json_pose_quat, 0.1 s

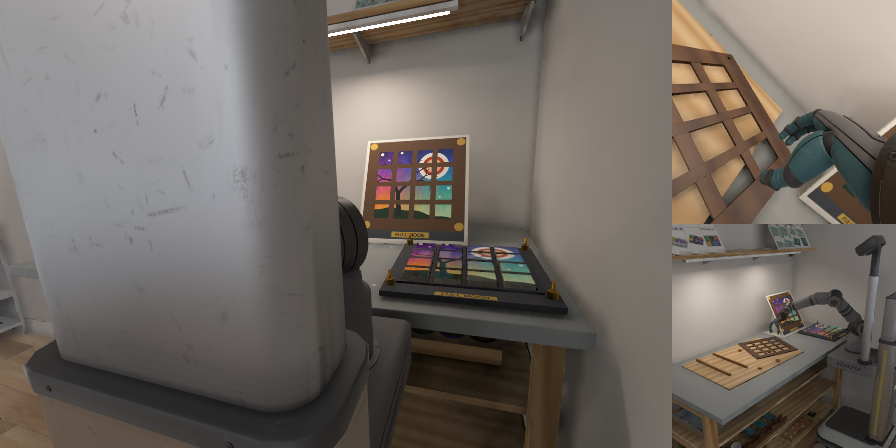R 566 229 79, 0 1 -100, 100 -5 0, 49, tips 13 9 104, 18 70 105, 4 70 105. Base. Camera -322 -174 273, 91 36 -22, 35 -93 -6
{"arm": {"position": [0.566, 0.229, 0.079], "rotation": [0.003, -0.726, -0.688, -0.003], "gripper": 0.049, "thumb": [0.013, 0.009, 0.104], "index": [0.018, 0.070, 0.105], "middle": [0.004, 0.070, 0.105]}, "base": [0.000, 0.000, 0.000]}

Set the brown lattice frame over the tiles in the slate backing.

{"arm": {"position": [0.555, 0.309, 0.063], "rotation": [0.003, -0.606, -0.795, -0.002], "index": [0.018, 0.069, 0.105]}}
